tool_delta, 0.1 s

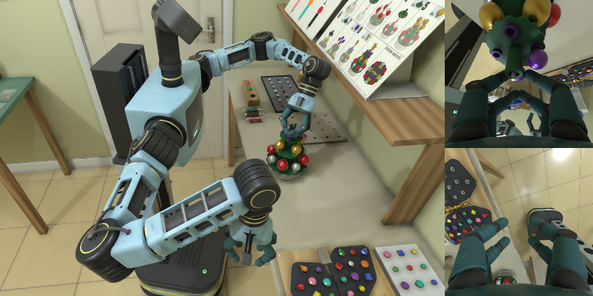R 56 597 338, 0 100 0, -98 0 19, 32, tips 19 -24 131, 19 24 131, -19 23 131, -19 -24 131. L 224 607 778, -34 84 -42, 82 4 -58, 18, tips 19 16 130, 19 -18 131, -19 -5 126, -19 5 126. Base. Camera 1601, 0 65 76, 100 0 0

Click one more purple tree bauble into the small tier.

R500500500500500500499t500501500i500500500m500500500r500500500 L501501501500500500486t500492497i500512495m500508496r500493496 B500500500
